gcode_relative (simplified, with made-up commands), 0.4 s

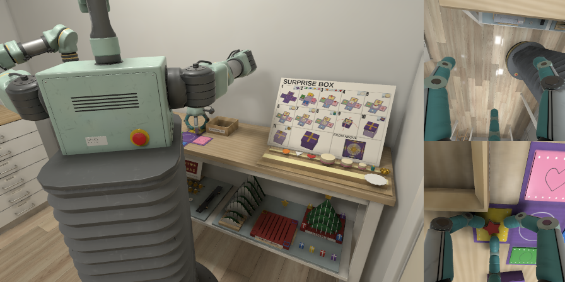R 527 -212 825, 0 1 -100, -45 89 0, 37, tips 0 -27 132, 23 13 132, -23 14 132. L 439 266 1056, 0 0 -100, 0 -100 0, 142, tips 0 82 147, 71 -41 147, -71 -41 147. Base. Camera -653 -199 1342, 89 -6 -44, -9 -99 -4

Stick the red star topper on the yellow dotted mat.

T1 G91 G1 X0.0 Y0.6 Z5.2
